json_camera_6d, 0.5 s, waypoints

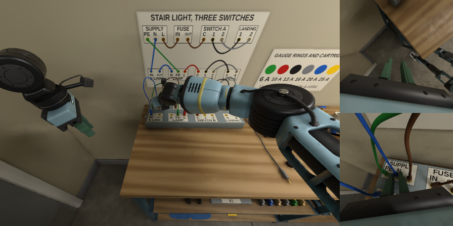R -60 -47 646, -30 13 95, 91 -27 32, 12. L -265 54 382, 14 67 73, 57 55 -61, 23. Base. Head 0 42. Camera 468, 0 -74 -67
{"right": {"position": [-0.060, -0.047, 0.646], "rotation": [-0.300, -0.953, 0.032, 0.905, -0.274, 0.324], "gripper": 0.012}, "left": {"position": [-0.265, 0.054, 0.382], "rotation": [0.809, -0.504, 0.302, 0.569, 0.547, -0.614], "gripper": 0.023}, "base": [0.000, 0.000, 0.000], "head": [0.001, 0.732]}

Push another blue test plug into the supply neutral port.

{"right": {"position": [-0.061, -0.030, 0.662], "rotation": [-0.300, -0.953, 0.031, 0.906, -0.275, 0.323], "gripper": 0.000}, "left": {"position": [-0.265, 0.054, 0.383], "rotation": [0.809, -0.504, 0.302, 0.569, 0.547, -0.614], "gripper": 0.023}, "base": [0.000, 0.000, 0.000], "head": [0.000, 0.732]}
